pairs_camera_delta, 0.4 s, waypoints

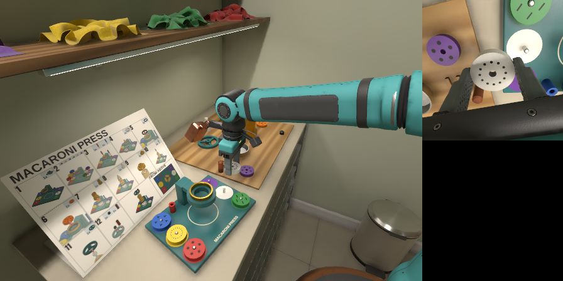R 74 89 740, 4 85 53, -49 48 -73, 54. Camera 559, -4 -85 -52

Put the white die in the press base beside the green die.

position x=-30 y=+54 z=-22 rotation rx=+0.5 ry=+9.1 rz=+5.8 grip=-10
